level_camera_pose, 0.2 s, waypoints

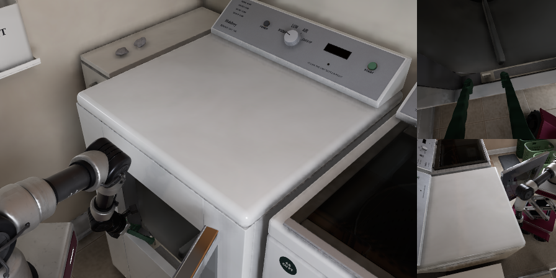R -244 1331 1075, 42 82 40, 69 0 -72, 68. Camera 1763, 0 63 77, 100 0 0
R439833519542582540569500428068

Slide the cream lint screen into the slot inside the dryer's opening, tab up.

R431828510542581540569499428096
